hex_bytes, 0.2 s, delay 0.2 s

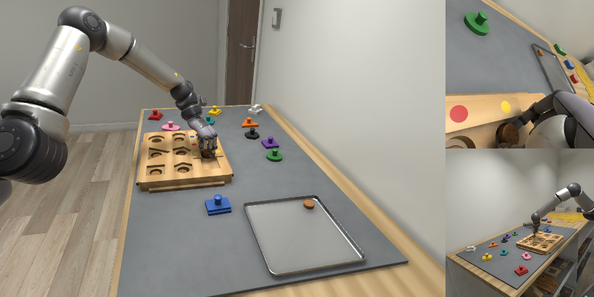R -35 406 711, 0 100 0, 72 0 -70, 12, tips 13 22 105, 13 56 105, 6 37 55, -9 35 49. Base. Camera 1250, 2 48 88, 100 -3 0

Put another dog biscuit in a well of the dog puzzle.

7F97F47C5800800800CAE7FE7DB8037FE825804800800800800800800800800800
